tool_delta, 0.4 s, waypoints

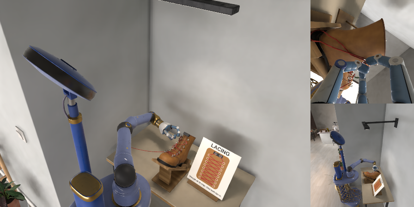R 170 1166 1261, 69 16 -70, 13 -99 -10, 13, tips 0 8 121, 16 9 133, -15 9 132. Base. Camera 2174, 1 57 82, 100 -2 0

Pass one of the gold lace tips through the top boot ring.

R500506501500500500507t500512488i501500500m500500500
